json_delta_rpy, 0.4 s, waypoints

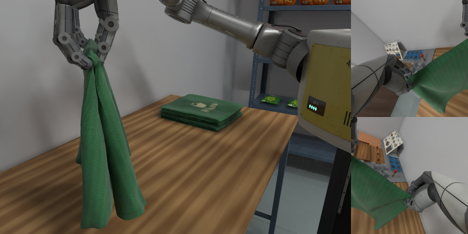R 704 -162 408, 0 0 -100, 100 0 0, 4, tips 17 43 133, 26 63 135, 7 64 136, -11 57 131. L 703 58 408, 0 0 -100, -100 -1 0, 6, tips 18 -44 133, 24 -65 135, 7 -66 135, -11 -61 132. Base. Camera 702 514 475, -27 -89 -36, -96 29 0

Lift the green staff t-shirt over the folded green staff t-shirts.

{"right": {"position": {"x": -0.2, "y": 0.2, "z": 0.3}, "grip": 0.00, "thumb": {"thumb_x": 1.1, "thumb_y": 14.4, "thumb_z": -5.3}, "index": {"index_x": -2.5, "index_y": -10.4, "index_z": -4.0}, "middle": {"middle_x": -0.9, "middle_y": -5.3, "middle_z": -2.3}, "ring": {"ring_x": 0.0, "ring_y": -0.1, "ring_z": 0.0}}, "left": {"position": {"x": -0.1, "y": -0.1, "z": 0.3}, "grip": 0.00, "thumb": {"thumb_x": 1.0, "thumb_y": -12.8, "thumb_z": -5.1}, "index": {"index_x": -0.9, "index_y": 9.2, "index_z": -3.5}, "middle": {"middle_x": -0.2, "middle_y": 4.9, "middle_z": -1.9}, "ring": {"ring_x": 0.0, "ring_y": -0.6, "ring_z": -0.1}}}
